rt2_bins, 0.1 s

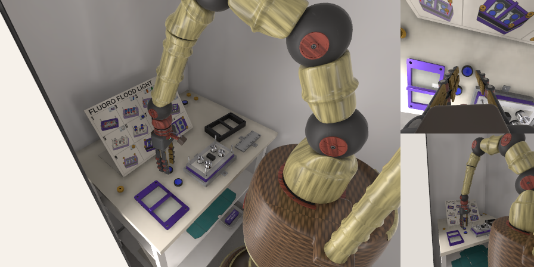R 535 -40 43, -1 0 -100, -7 -100 0, 45. Base. Camera 166 514 775, 29 -70 -66, -93 -38 0

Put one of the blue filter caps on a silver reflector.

0 128 127 124 128 128 128 169 128 128 128
